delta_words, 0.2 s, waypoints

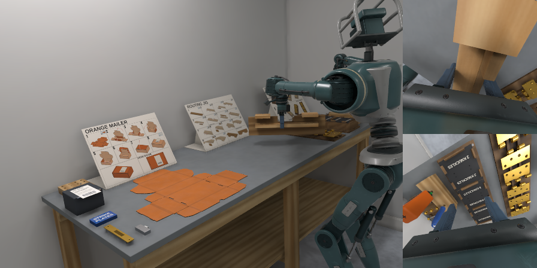R 838 351 2181, -8 99 7, -84 -3 -54, 66. L 417 463 1872, -1 100 -1, 20 1 98, 58. Base. Camera 590, -2 25 97, 100 8 0

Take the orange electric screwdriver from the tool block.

R right 22 up 11 away 13 tipnear 1 cw 23 tipleft 2 L up 2 tipaway 0 close 40 B500500500
